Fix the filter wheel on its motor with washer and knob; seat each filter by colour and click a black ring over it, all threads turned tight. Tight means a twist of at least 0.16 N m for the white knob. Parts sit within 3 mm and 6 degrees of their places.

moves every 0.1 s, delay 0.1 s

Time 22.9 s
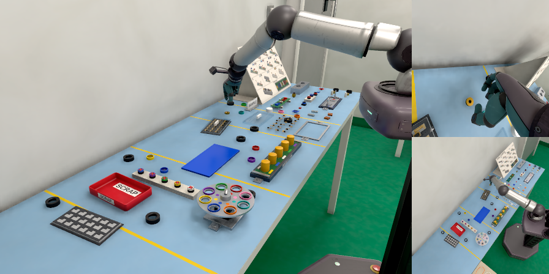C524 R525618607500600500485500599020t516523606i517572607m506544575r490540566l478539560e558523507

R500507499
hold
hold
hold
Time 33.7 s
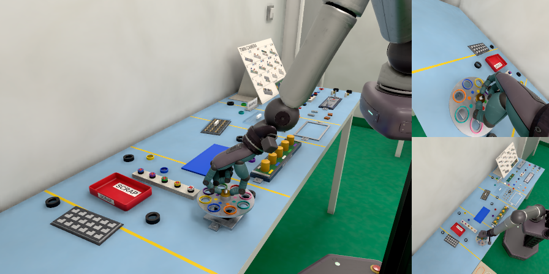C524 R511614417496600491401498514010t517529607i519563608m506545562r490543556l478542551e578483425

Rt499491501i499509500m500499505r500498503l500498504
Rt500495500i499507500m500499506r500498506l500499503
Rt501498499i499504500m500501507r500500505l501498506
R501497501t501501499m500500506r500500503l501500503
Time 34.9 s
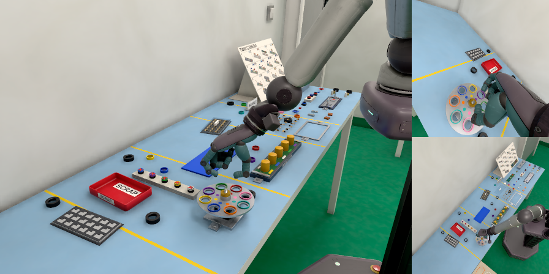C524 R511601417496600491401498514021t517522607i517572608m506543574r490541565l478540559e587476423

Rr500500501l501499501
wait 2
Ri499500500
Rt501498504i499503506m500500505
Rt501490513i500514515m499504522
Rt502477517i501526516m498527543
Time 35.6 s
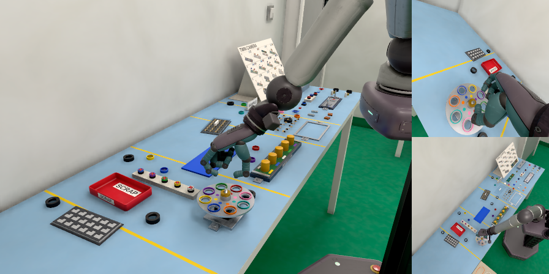C524 R511601417496600491401498514021t517522607i516573609m506543575r490541566l479539560e588476423

Rt498470512i504528509m499552544
Rt498476504i506515502m499556527
Rt497489499i506507499m502536507
Rt499496499m502517500
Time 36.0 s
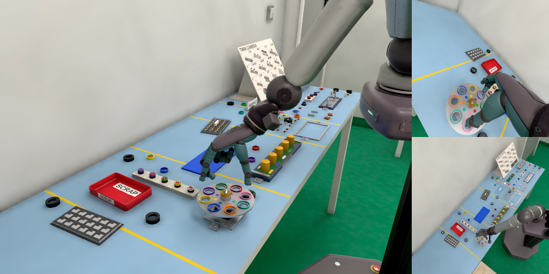C524 R511601417496600491401498514089t516492624i520603625m505589626r490541566l479539560e588476423

hold
hold
R502492505t500505501i500493501m500494500
R504484511500501500500t500511501i500485501m500489500
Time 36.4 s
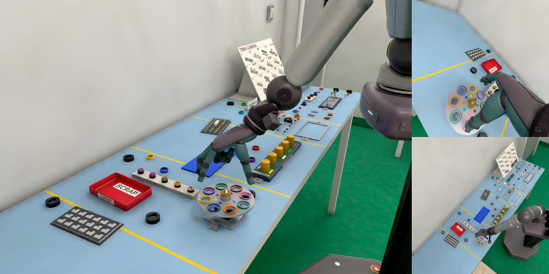C524 R511601417496600491401498514096t515488623i523605624m506606626r490541566l479539560e588476423

R509478528500502500500t500515501i500486501m500489500
R515478545500504500500t499513500i500488500m500489500
R520484564501506500500t499512500i500489500m500488500
R523491574501506500500t500513500i500489500m500488500
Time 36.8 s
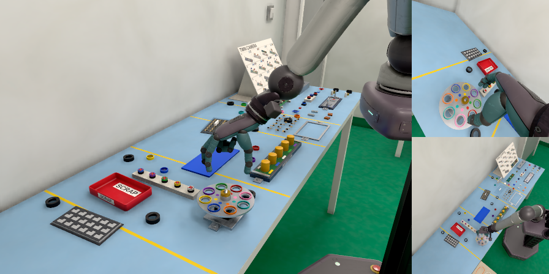C524 R513596424496600492401498516073t515503625i523589626m506593626r490541566l479539560e590471429

R525496579501507500500t500511500i500495500m500488500
R526498580501507500500t500504500i500495500m500495500
R526499581501507499500t500503500m500495500
R526499581501506499500t500502500
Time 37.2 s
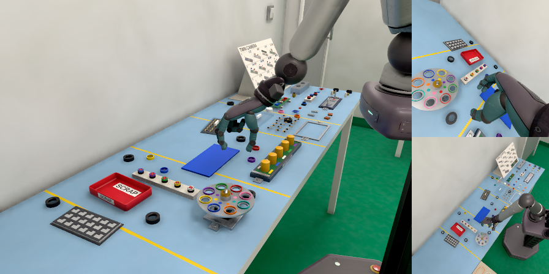C524 R521593449496600493403497523049t515515624i523580626m506579626r490541566l479539560e589463449

R526499581501507499500t501517498i500492499m500491498r500500498l500501498
R526499582501507499500t500506499i500496499m500496499r499500500l500500499
R526499582501507499500t500498500i500501500m500501500l500500501
R526499582501507500500r500500501l500500501
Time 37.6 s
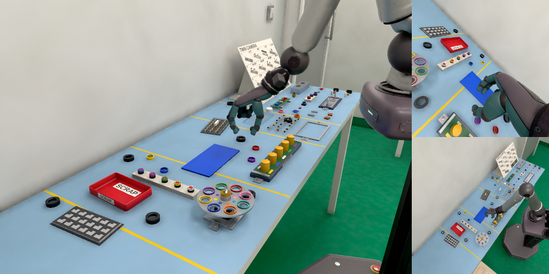C524 R530593475496600495405498530032t516526624i523572625m506573624r490541565l479539559e590460468

R527499582501507500500
R527500582501507500500
R526499582501507499500t500499500
R526500582501507499500
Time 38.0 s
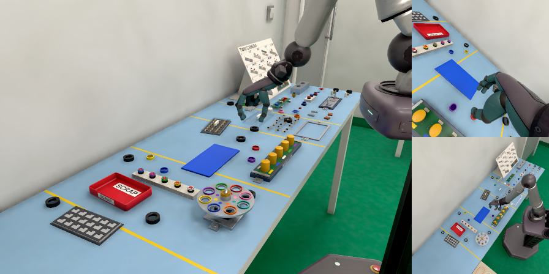C524 R538593502496600496407498538043t515518624i523576625m506576625r490540566l479539560e596460487

R526499582501507499500
R527499582501508499500
R527499582501508499500
R527499582501507499500
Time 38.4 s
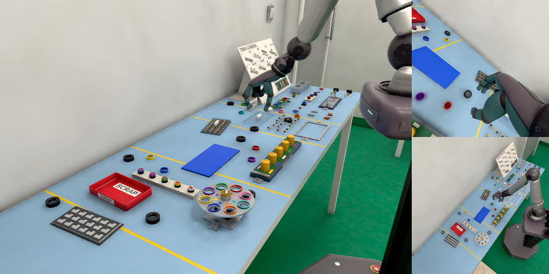C524 R546593528497600497411499545044t515518624i523576625m506576625r490540566l479539560e606462504

R527499582501507500500
R527499582501507500500
R527499582501508500500
R527499581501508499500
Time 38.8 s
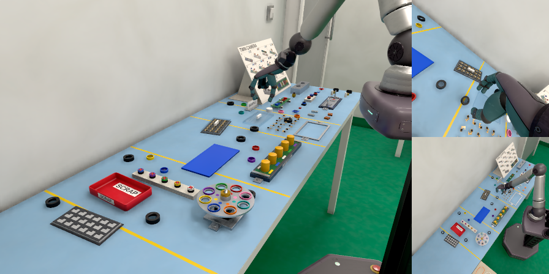C524 R555593555498600498414500552044t515518624i523576625m506576625r490540566l479539560e623468521

R526498581502507499500
R526499581502507499500
R526501581502507500500
R526506579501507500500
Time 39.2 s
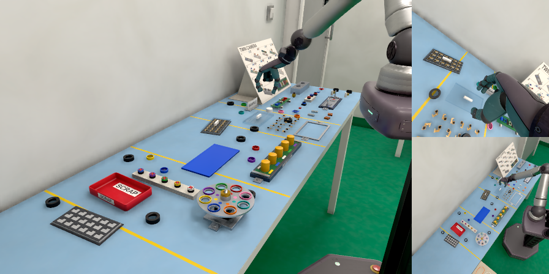C524 R564593582499600499419500558044t515518624i523576625m506576625r490540566l479539560e642480534

R523520571501506500500
R520535561501506499500
R514547541
R508549524
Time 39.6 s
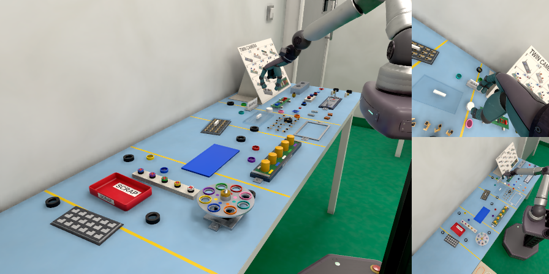C524 R572598607500600499423500564044t515518624i523576625m506576625r490540566l479539560e651497544

R503541509
R501529503
R501516500
R500507499
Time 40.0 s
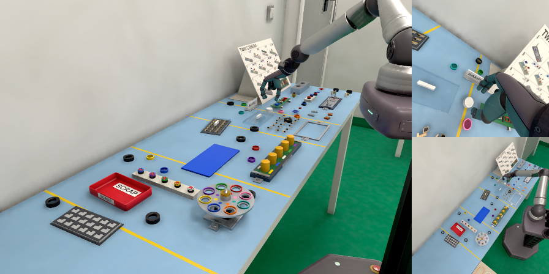C524 R574613613500600500425500566044t515518624i523576625m506576625r490540566l479539560e649509549

hold
hold
hold
hold
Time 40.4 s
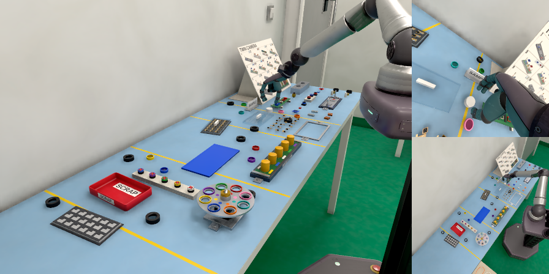C524 R574615613500600500425500566044t515518624i523576625m506576625r490540566l479539560e648510549

hold
hold
R500499497
hold
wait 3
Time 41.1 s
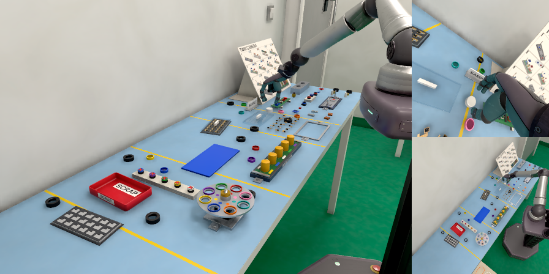C524 R574615613500600500425500566044t515518624i523576625m506576625r490540566l479539560e648509549

R500506499
R499513499
R499521499
R500524499
R501522499
